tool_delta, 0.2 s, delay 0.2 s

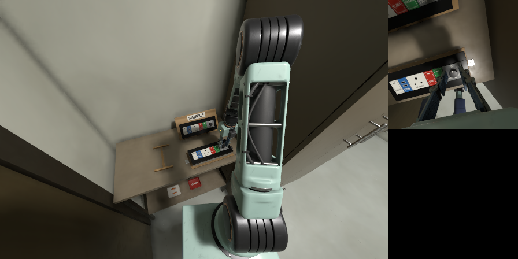R 180 656 457, 0 100 0, 95 0 32, 36. Base. Camera 725, 0 75 66, 100 0 0

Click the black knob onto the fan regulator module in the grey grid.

R500500495500500500503
